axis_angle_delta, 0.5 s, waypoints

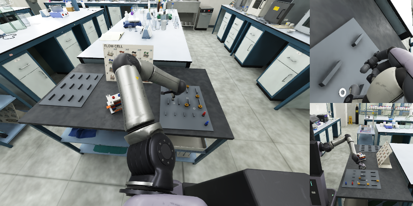R -30 -608 69, 0 1 -100, -2 -100 -1, 14, tips 14 20 91, 14 58 92, 6 37 62, -8 34 55. Base. Head -86 49. Camera 55 -81 604, 5 -66 -75, -100 -7 0

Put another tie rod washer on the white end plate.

position: -2.2 -0.1 -2.2; rotation: -0.63 0.74 -0.23 0.2; gripper: 1.4; index: 0.0 0.0 0.0; middle: 0.0 0.0 -0.1; ring: 0.0 0.0 0.0
base: 0.0 0.0 0.0
head: 0.1 0.0
